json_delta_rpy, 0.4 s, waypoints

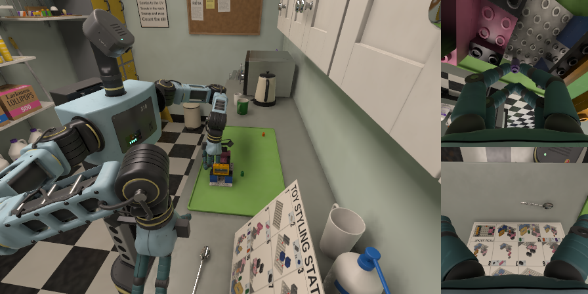R 466 -351 222, 0 0 -100, -25 97 0, 112, tips 19 -95 113, 19 94 113, -19 94 113, -19 -94 113. L 327 145 47, -13 -12 -98, 66 -75 0, 9, tips 19 13 130, 19 -12 131, -19 -4 130, -19 6 130. Base. Camera 646 -520 636, -31 77 -55, 93 37 0

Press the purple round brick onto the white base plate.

{"right": {"position": {"x": 0.0, "y": 0.2, "z": 0.1}, "index": {"index_x": 0.0, "index_y": 0.3, "index_z": -0.2}, "middle": {"middle_x": 0.0, "middle_y": 0.3, "middle_z": -0.3}, "ring": {"ring_x": 0.0, "ring_y": -0.3, "ring_z": -0.2}}, "left": {"position": {"x": 0.2, "y": 1.0, "z": -7.1}, "grip": 0.00, "thumb": {"thumb_x": 0.0, "thumb_y": -17.3, "thumb_z": -8.2}, "index": {"index_x": 0.0, "index_y": 26.8, "index_z": -15.4}, "middle": {"middle_x": 0.0, "middle_y": 25.1, "middle_z": -17.5}, "ring": {"ring_x": 0.0, "ring_y": -25.0, "ring_z": -16.6}}, "base": {"forward": -0.1, "left": 0.0, "turn_left": 0.0}}
